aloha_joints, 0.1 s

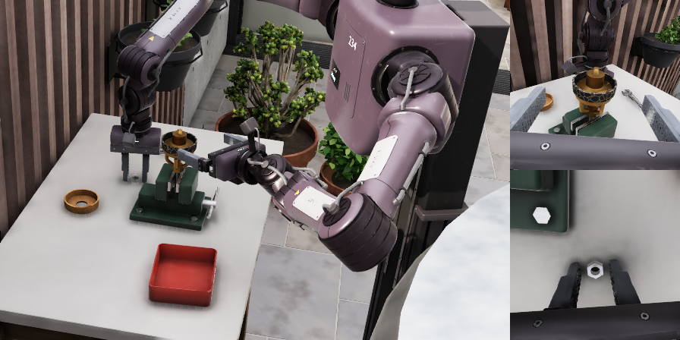R joints 92 42 -126 86 -56 4 -125, 502 -278 813, 0 0 -100, 98 -18 0, 32. L joints 62 52 -114 131 28 -16 48, 380 -63 1010, 49 -85 -17, -87 -50 0, 110. Torso joints 759. Base. Camera 662 1371 1839, -22 -83 -51, -97 21 9
[1.078, 0.901, -1.992, 2.281, 0.495, -0.273, 0.843, 1.00, 1.609, 0.736, -2.194, 1.493, -0.980, 0.068, -2.190, 0.29, 0.759, 0.000, 0.000, 0.000]

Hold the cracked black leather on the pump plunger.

[1.060, 0.842, -1.976, 2.226, 0.499, -0.282, 0.852, 0.91, 1.642, 0.756, -2.174, 1.524, -1.023, 0.074, -2.143, 0.42, 0.759, 0.000, 0.000, 0.000]
